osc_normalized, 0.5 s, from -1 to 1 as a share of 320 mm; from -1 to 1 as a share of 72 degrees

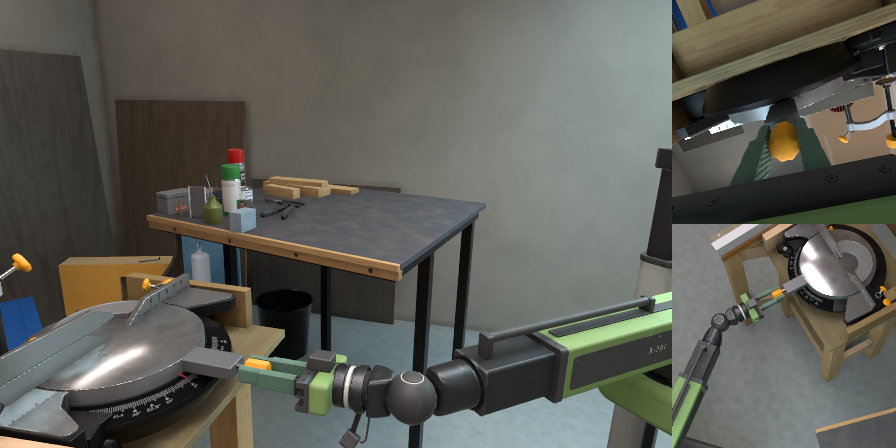R 867 -231 870, 71 -71 0, 70 70 9, 29. Camera 1075 442 1300, -45 -85 -26, -88 47 1

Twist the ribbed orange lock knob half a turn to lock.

[-0.007, 0.008, -0.001, 0.001, 0.002, 0.001, 0.20]
